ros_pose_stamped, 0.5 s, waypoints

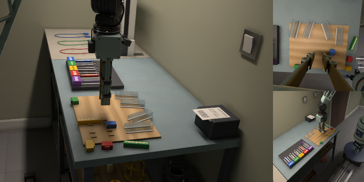R 668 -204 953, 2 -1 -100, -97 -24 -1, 36. Base. Camera -332 -293 1438, 91 -2 -41, 1 -100 9
pose: {position: {x: 0.6683, y: -0.2039, z: 0.9526}, orientation: {x: 0.786, y: -0.618, z: 0.010, w: 0.000}}
gripper: {position: 0.0359}
base: {forward: 0.0000, left: 0.0000, turn_left: 0.000}

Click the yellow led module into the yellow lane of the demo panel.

pose: {position: {x: 0.6079, y: -0.1611, z: 0.9254}, orientation: {x: 0.803, y: -0.597, z: -0.002, w: 0.002}}
base: {forward: 0.0001, left: 0.0000, turn_left: 0.000}
